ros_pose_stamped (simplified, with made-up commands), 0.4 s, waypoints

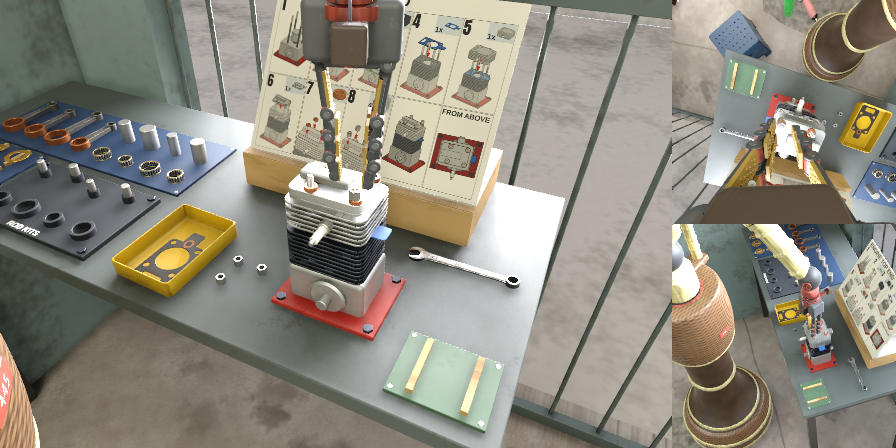R 569 127 245, 0 0 -100, -90 43 0, 24. Camera 403 -329 542, 24 75 -62, 95 -31 -1
pose: {position: {x: 0.5693, y: 0.1268, z: 0.2453}, orientation: {x: -0.534, y: 0.845, z: 0.001, w: 0.000}}
gripper: {position: 0.0245}

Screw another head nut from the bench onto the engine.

pose: {position: {x: 0.5018, y: 0.1769, z: 0.2601}, orientation: {x: -0.812, y: 0.584, z: 0.000, w: 0.001}}
gripper: {position: 0.0295}
